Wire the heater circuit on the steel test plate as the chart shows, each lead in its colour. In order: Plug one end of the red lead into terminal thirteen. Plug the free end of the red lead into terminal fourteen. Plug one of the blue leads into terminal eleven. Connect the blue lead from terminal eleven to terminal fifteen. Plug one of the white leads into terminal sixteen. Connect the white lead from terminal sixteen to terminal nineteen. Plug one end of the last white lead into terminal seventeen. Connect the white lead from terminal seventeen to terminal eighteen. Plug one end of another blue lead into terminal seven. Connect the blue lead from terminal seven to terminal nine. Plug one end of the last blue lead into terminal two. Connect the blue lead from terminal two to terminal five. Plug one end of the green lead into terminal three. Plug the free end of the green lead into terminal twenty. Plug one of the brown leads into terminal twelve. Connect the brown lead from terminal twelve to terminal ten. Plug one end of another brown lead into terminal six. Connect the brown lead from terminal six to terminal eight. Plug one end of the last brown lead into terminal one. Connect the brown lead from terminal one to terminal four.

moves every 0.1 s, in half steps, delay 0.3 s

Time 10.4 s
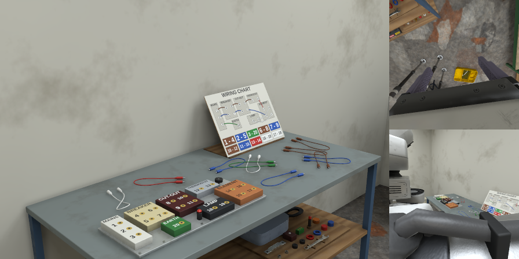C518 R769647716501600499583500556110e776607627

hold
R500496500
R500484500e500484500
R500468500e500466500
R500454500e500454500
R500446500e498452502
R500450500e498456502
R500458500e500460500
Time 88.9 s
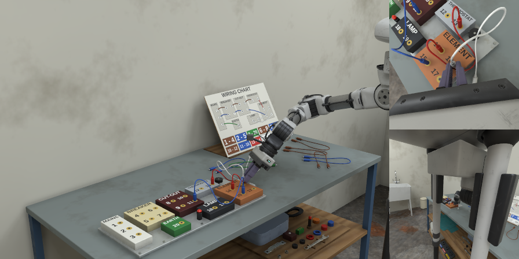C518 R545685657438577486479500598010e624639745

R498518500
R498512500
R498504500500500498500e496492500
R500500500
R500498500
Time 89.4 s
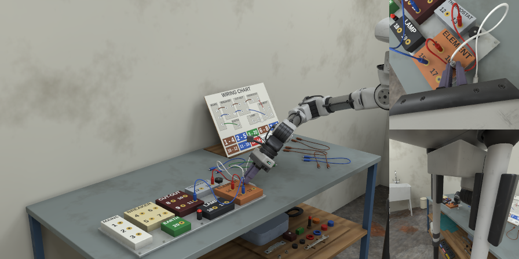C518 R545686657438577486478501598010e625639745

hold
hold
hold
R500498500500500500516
hold
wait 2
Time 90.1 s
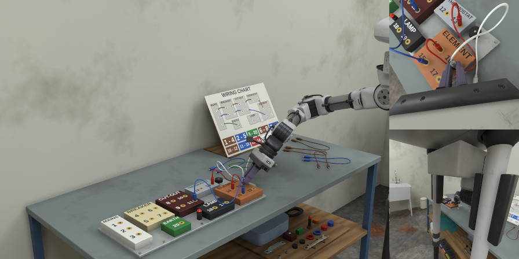C518 R545686657439578486478501598010e624638745

R500502500
hold
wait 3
R512484502500500500506
R526466506
R542444511
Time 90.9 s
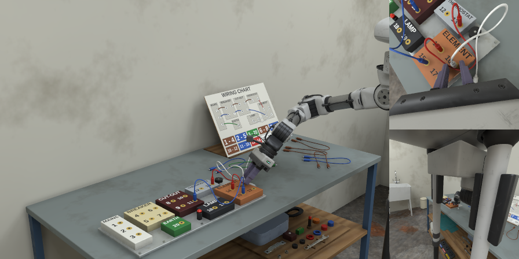C518 R545686657439578486478501598026e624638745

R550426513e514462526
R534406513502502496500e500444518
R508394514504506492500e484434504
R482398512502508488500e472430490
R470410509502508488500
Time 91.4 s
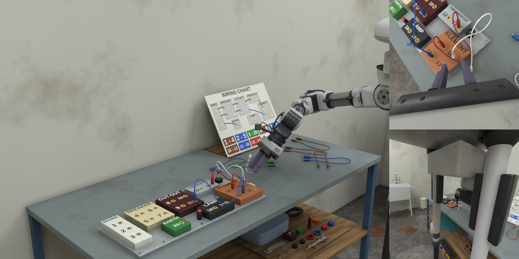C518 R554670660439578487479500598032e627630751

R470432507502506490500
R478454504500504492500
R488478502500502496500
hold
hold
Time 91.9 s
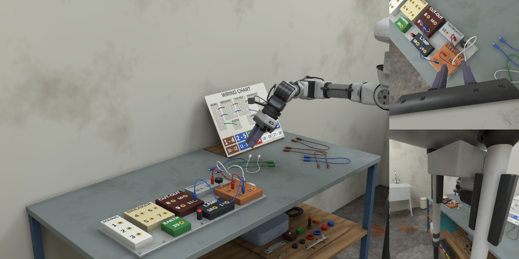C518 R548649662446584492485500599032e621617747

R500500500
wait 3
Re510410510
R500500498e512378508
Re512396500
Re508432494
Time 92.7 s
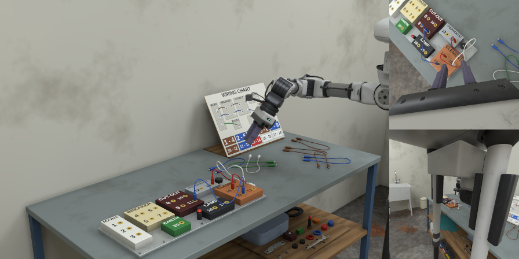C518 R548648662446584492485500599032e621610747

hold
Re502484498
R500500500
hold
hold
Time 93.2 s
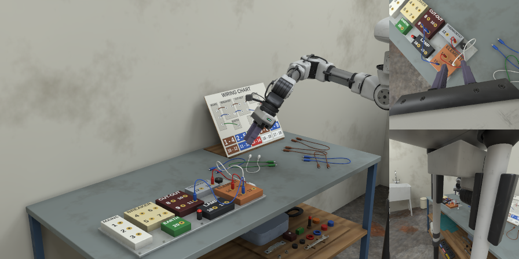C518 R548648662446584492486500599032e622593747

R498500500500504492500
R494500500502510482500
R490502500502518472500
R488506502503524464500
R488512502501528456500
